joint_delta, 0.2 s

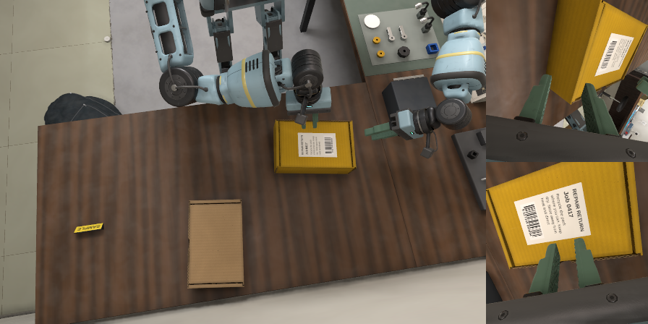R joints 81 8 -69 99 45 -97 93, 476 46 138, 29 14 -95, -24 -95 -21, 20. L joints 88 45 -79 68 124 -74 -4, 539 231 96, -17 -70 -70, -18 -67 72, 38. Torso joints 442. Base. Camera 771 -229 1008, -25 7 -96, 24 97 1

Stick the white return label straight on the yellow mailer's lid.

R491568517620531454533503 L509553502568507497521506 B500500500
